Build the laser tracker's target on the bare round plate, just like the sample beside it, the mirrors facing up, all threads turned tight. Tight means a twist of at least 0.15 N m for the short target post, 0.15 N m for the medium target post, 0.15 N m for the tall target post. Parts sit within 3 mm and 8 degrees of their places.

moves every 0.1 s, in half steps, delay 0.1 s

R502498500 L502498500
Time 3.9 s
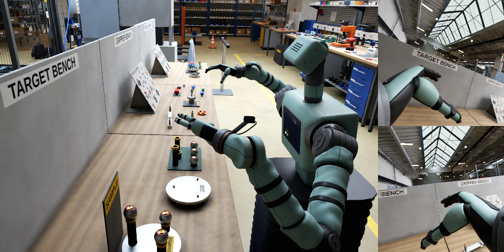C523 R532579597428539443431458559081t513490603i518589604m503590605e637610638 L506579445479523595592538511081t513510603i518411604m503411605e582633387

R504494500 L504494500
R504484500e496496500 L504484500e511476489
R504474500e494488502 L504472500500500502500e519454484
R506464500500500502500e496476502 L506464500e519446486
R506456500e494468502 L506456500e515442489
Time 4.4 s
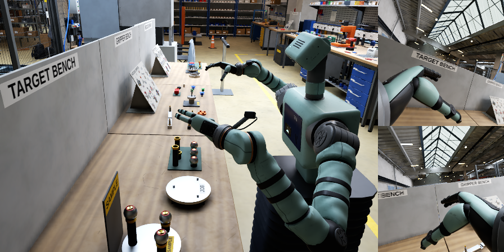C523 R533575597428539443431458559081t513490603i518589604m503590605e636609638 L506575446479522595592538511081t513510603i518411604m503411605e584628385

R504450500e492460505 L504448500e511436491
R502446500e492454505 L502446498e510434493
R502450500e494454504 L502450500e510440495
R502454500e498458502 L502456500e508448497
R502456500e498460502 L502458500e508452499
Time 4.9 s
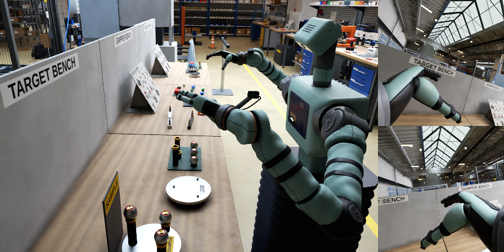C523 R533562597427539443431457559081t513490603i518589604m503590605e634598639 L506561446479522595592538511081t513510603i518411604m503411605e587610382

R502456500e500458502 L502458500e508450499
R502456500e500458502 L502456500e508450499
R502456500e500458502 L502456498e506450500
R502456500e500458502 L502456498e506450500
R502456500e500458500 L502456500e504452500
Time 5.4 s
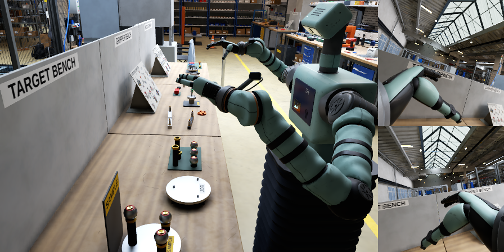C523 R533550597427539443431457559081t513490603i518589604m503590605e634586640 L506550445479522595592538511081t513510603i518411604m503411605e589596382

R502456500e500458500 L500456500e504452500
R502458500e498460500 L500458500e504452500
R500460500e498460500 L502460500e506454500
R500458500e498460500 L502460500e504454500
R502458500e498460500 L500458500e504454500
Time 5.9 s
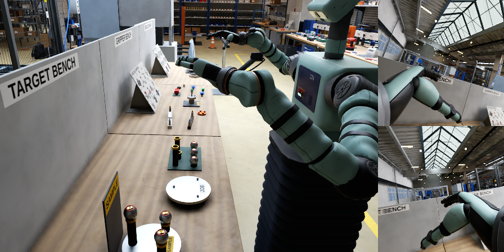C523 R533539597427539443431457559081t513490603i518589604m503590605e634574640 L506538446479522595592538511081t513510603i518411604m503411605e590583382

R502458500e498460500 L500458500e504454498
R502460500e498462500 L502460498e504456498
R502464500e498466500 L502464498e504460498
R502466500e496470500 L502466500e504462498
R502472500500500498500e498476498 L502474500500500498500e504468500
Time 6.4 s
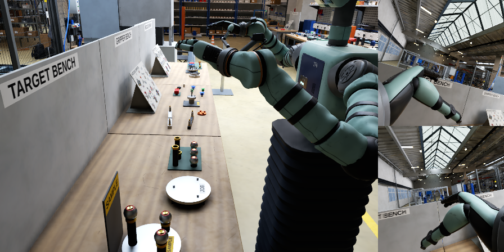C523 R533528597427539443431457559081t513490603i518589604m503590605e633564640 L506528445479522595592538511081t513510603i518411604m503411605e591571382

R502482500e500484496 L502482500e506476500
Le504486500
hold
hold
hold
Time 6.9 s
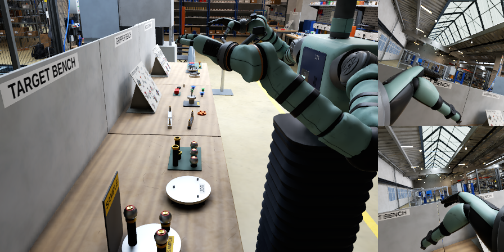C523 R533526597428539443431458559081t513490603i518589604m503590605e633561640 L506526446479523595592538511081t513510603i518411604m503411605e592566381

hold
B500501501
B503509506
B507521514
B510532523
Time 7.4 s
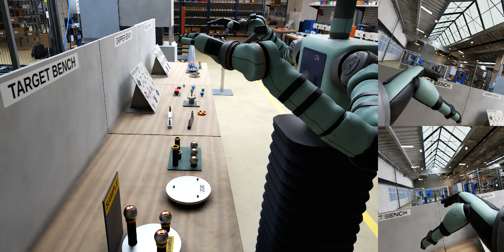C523 R531526596428539442430458558081t513490603i518589604m503590605e632561638 L507525443478523595592538512081t513510603i518411604m503411605e593566380

R493492474 B512542530
B515551536
B517557540
B517559541
B516558540
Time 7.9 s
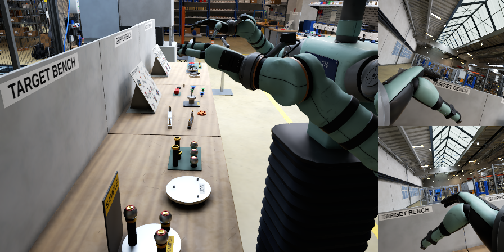C523 R513526552437540434423458548081t513490603i518589604m503590605e609560613 L508526398466522591590537524081t513510603i518411604m503411605e602566352

B515554537
B513547533
B511538527
B508527519
B505514510
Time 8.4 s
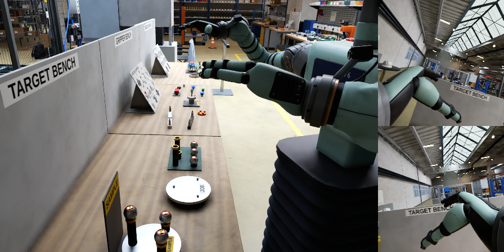C523 R503525511445540426418458538081t513490603i518589604m503590605e589561582 L518526357455522586586538535081t513510603i518411604m503411605e617565322

hold
hold
hold
hold
hold
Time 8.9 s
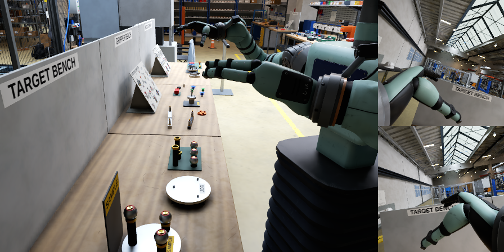C523 R501526511446539425417458538081t513490603i518589604m503590605e587561578 L518525358454523586585538536081t513510603i518411604m503411605e619565318

hold
hold
hold
hold
hold
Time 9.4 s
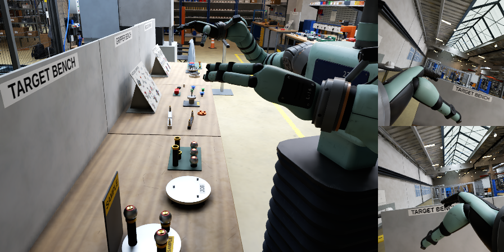C523 R501526509446540426417458537081t513490603i518589604m503590605e586560578 L518525355454522586585537536081t513510603i518411604m503411605e619565318

E492501
E468504
E435508
E404512
E386515
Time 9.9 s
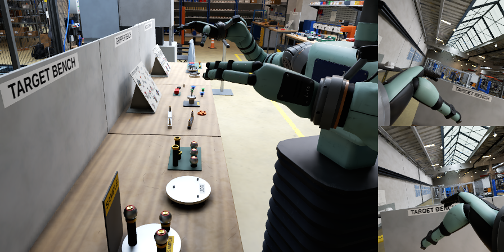C523 R501526510446539425417458538081t513490603i518589604m503590605e586560578 L518525356454523586585538536081t513510603i518411604m503411605e619565318

E386515
E405512
E438508
hold
hold
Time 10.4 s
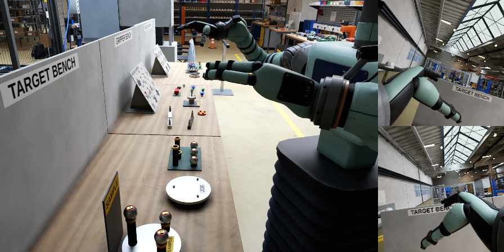C523 R501526510446539425417458538081t513490603i518589604m503590605e586560578 L518525356454523586585538536081t513510603i518411604m503411605e619565318

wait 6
Ri501500500
Ri502500500m501500500
Rm502500500
hold
hold
hold
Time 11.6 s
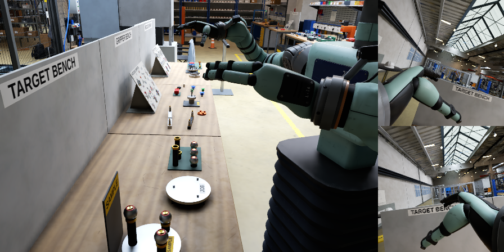C523 R501526509446539425417458537081t513490603i520589604m505590605e586560578 L518525356454523586585538536081t513510603i518411604m503411605e619565318

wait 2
R502498499497498499500
R503504498487496493500
R506510494469492485500e507518496
R509514491451486477500e512526493
R511516491434482468500e515536490
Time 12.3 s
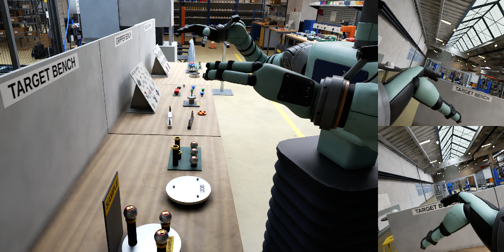C523 R502528508453530417413472539081t513490603i520589604m505590605e587563578 L518525356454523586585538536081t513510603i518411604m503411605e619565318

R510514494415478458500e517546486
R512512500398474451500e522554481
R509508511383474446500e525560475
R502506524368472438500e526566469
R494510542353470433500e529568461
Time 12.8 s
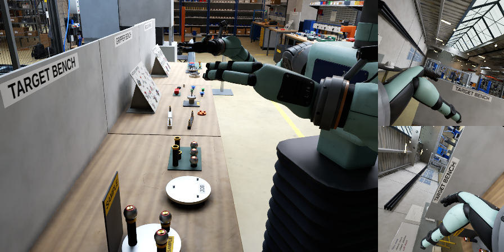C523 R505529509472459413410542509081t513490603i520589604m505590605e593576573 L518525356454523586585538536081t513510603i518411604m503411605e619565318

R486522561344468429500e531572453
R475542575336468426500e532570446
R467572580330468427500e532566439
R464604575324468430500e532562434
R466632558325470432500
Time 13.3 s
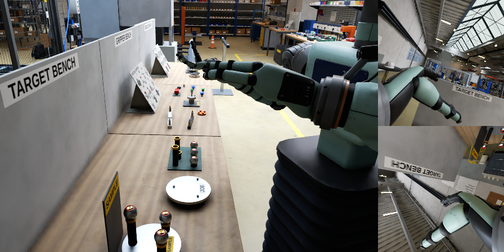C523 R498538528439421505452532418081t513490603i520589604m505590605e601596559 L518525356454523586585538536081t513510603i518411604m503411605e619565318

R473654533329472435500
R494658522336480442500
R523650526348494452500
R546638525361504460500
R553620514377508468500
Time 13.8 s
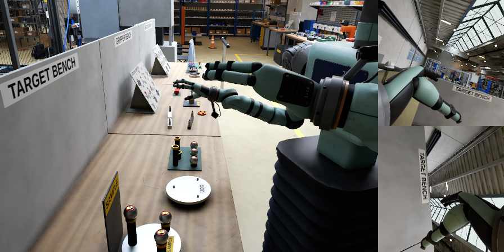C523 R494583541412525541456424452081t513490603i520589604m505590605e612609537 L518525356454523586585538536081t513510603i518411604m503411605e619565318

R552600503392510475500
R547580494411510483500
R537560489430508486500
R526540490451506490500
R516522496472504495500
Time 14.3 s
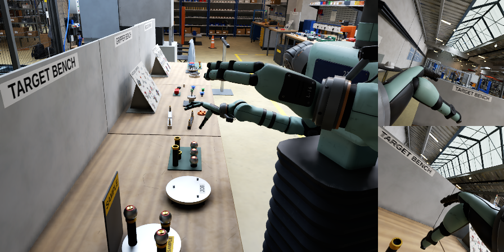C523 R508612539425566497438431537081t513490603i520589604m505590605e625611520 L518525356454523586585538536081t513510603i518411604m503411605e619565318

R506506499487502498500
hold
hold
R499498503
hold
R495504503500496496500t500504501i500493501m500496500
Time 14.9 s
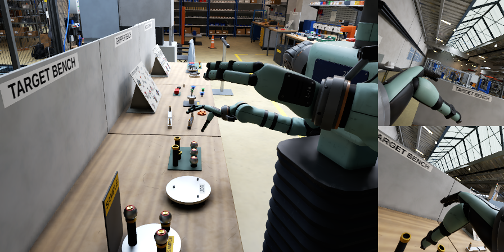C523 R509615538426567492438436544081t513490603i520589604m505590605e627611518 L518525356454523586585538536081t513510603i518411604m503411605e619565318

R486516508502488487500t500509501i500487501m500490500
R474530515503478476500t500511501i500486501m500488500
R460546522507464459500t500513500i500488500m500488500
R451554527514452447500t500512500i500489500m500488500
R448558526523446442500t500512500i500490500m500488500e384384683
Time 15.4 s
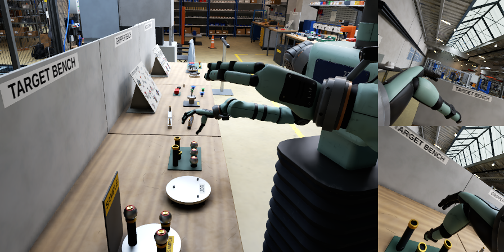C523 R504622540442580483420448530063t513501605i520574606m505578605e621606540 L518525355454522586585538536081t513510603i518411604m503411605e619565318

R451560523528446443500t500506500i500496500m500490500e363376637
R453558519534448449500t500505500i500497500m500495500e357394584
R461548517533454461500t500501500m500499500e378430536
R475534512525468475500t500512499i500493499m500495499
R487522505516482487500t500502500i500499500m500499500
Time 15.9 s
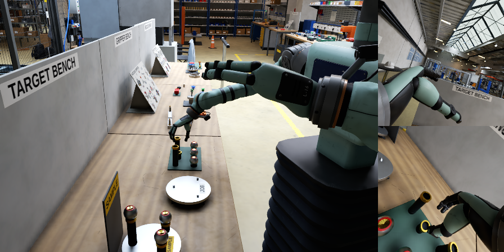C523 R491641547496600495404495474042t513511605i520565606m505566605e587579571 L517525356454523586585537536081t513510603i518411604m503411605e619565318

Rt500510499i500495499m500494499
R503498501502498499500t500497500i500503500m500501500
hold
hold
hold
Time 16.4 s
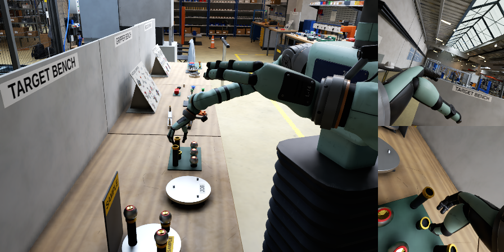C523 R491643547500600500405500469036t513516604i520564605m505564605e580578570 L518525356454523586585538536081t513510603i518411604m503411605e619565318

hold
hold
R504496498
hold
hold
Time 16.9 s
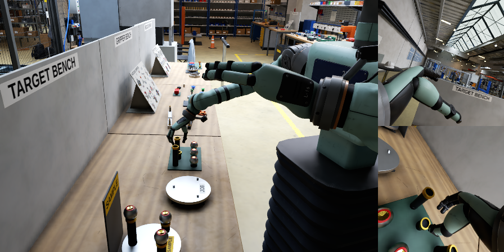C523 R490644547500600500405500469038t513514604i520565605m505564605e581578570 L518525356454523586585538536081t513510603i518411604m503411605e619565318

hold
R503520501
R501546502
R501556502
R503556501t500503500i500498500m500498500
R503546501t500505500i500496500m500496500
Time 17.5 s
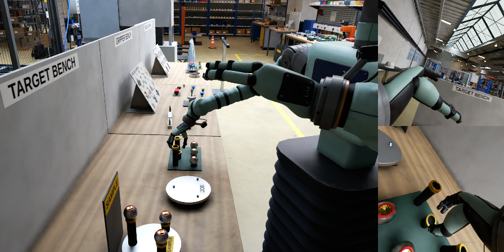C523 R491652547500600500405500469038t513514604i520565605m505564605e580583567 L518525356454523586585538536081t513510603i518411604m503411605e619565318

R502530499i500496500
R502512499t500504500i500496500m500496500
R503500501502502499500t500504500i500496500m500496500
Ri500496500m500496500
Rt500503500i500496500m500496500
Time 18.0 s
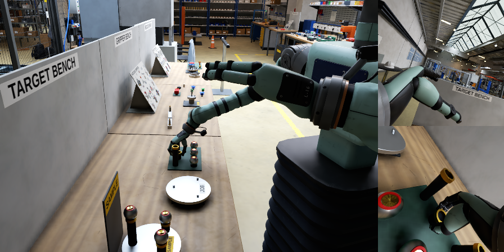C523 R491660547500600500405500469027t513520604i520560605m505559605e579587563 L518525356454523586585538536081t513510603i518411604m503411605e619565318

Rt500504500i500496500m500496500
Ri500496500m500496500
Rt500499500i500496500m500501500
Rt500501500i501500500m500499500
Rt500506499i500499500m500498499
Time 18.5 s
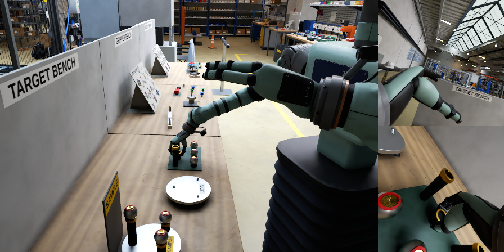C523 R491660547501600500405501469021t513521605i520555605m505556605e579587564 L518525356454523586585538536081t513510603i518411604m503411605e619565318

Rt501511497i499498499m500495498
R503496501t500509498m500496499
Ri499496499m500495499
R503496501
hold
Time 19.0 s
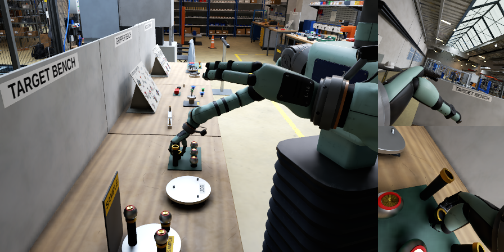C523 R491660548501600500405501469019t513523604i520555605m505556605e579587564 L518525356454523586585538536081t513510603i518411604m503411605e619565318

Rt501508498m500495498
hold
R503486501t501509498i500496499
R503468501500498500500
R502448499500486500500t500509498
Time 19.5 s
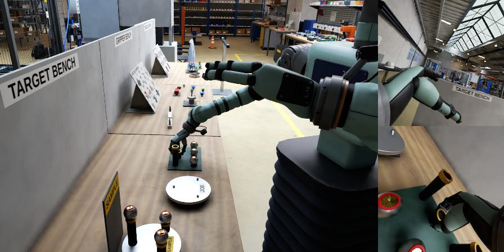C523 R491658548501600500405501469019t513523604i520555605m505555605e579587564 L518525356454523586585538536081t513510603i518411604m503411605e619565318

R503430496498464501500i499495499
R504424491500438500500t500510498m500494498e488460520
R506424485500416500500
R508424477497404499500t501511497
R512426468497396499500
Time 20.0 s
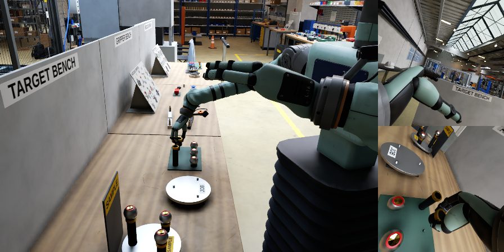C523 R492640545500600501434501425019t513523605i520554605m506555605e576577569 L518525356454523586585538536081t513510603i518411604m503411605e619565318

R516432459497394499500
R520440450499394498500
R524452441499392498500
R526464435499394498500
R528476430499394498500
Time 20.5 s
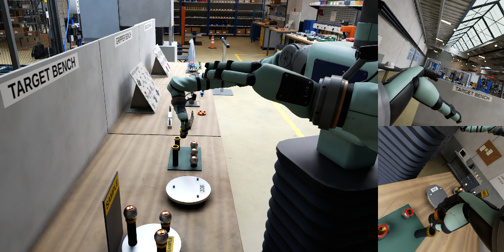C523 R497625532499600500528501404019t513524604i520554605m506555605e560572565 L518525356454523586585538536081t513510603i518411604m503411605e619565318

R530490426499394498500
R530502426500394500500
R528510427500394500500
R529518429500394500500e445498446
R528528432500394500500e445488446
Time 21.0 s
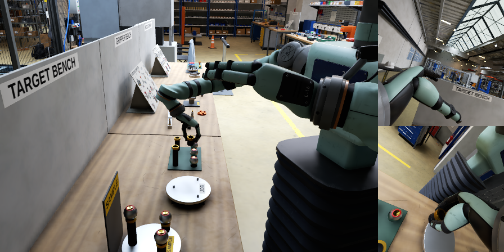C523 R504626513499600500596501473019t513524604i520554605m506555605e545572553 L518525356454523586585538536081t513510603i518411604m503411605e619565318

R525534438500396500500e447488442
R524540444500398500500e456496442
R522546453500406500500e473514447
R518550463500420500500e487530452
R513548474500442500500
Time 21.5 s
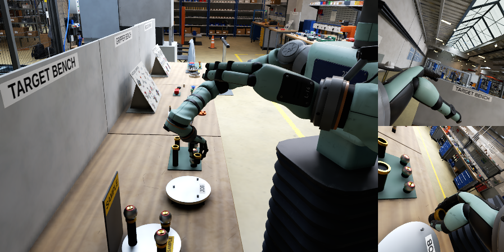C523 R510637498500600500582500557019t513524604i520554605m506555605e533572538 L518525356454523586585538536081t513510603i518411604m503411605e619565318

R508540486500468500500
R504526495500488500500
hold
R503500501498500501500
hold
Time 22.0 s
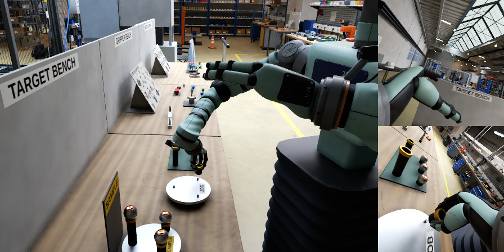C523 R512646494501600500562499579019t513524604i520554605m506555605e534579532 L518525356454523586585538536081t513510603i518411604m503411605e619565318

hold
R497510504504500498500
R495524503505500497500
R496522502504500498500e497506481
R501516502e496500489
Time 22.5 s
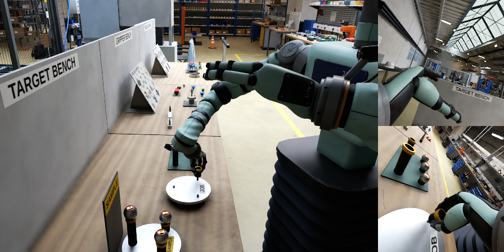C523 R511650494502600502562497579019t513524604i520554605m506555605e534581530 L518525356454523586585538536081t513510603i518411604m503411605e619565318

R501512502
R503510501
R503504501
Rt502510497i499495498
R501500502
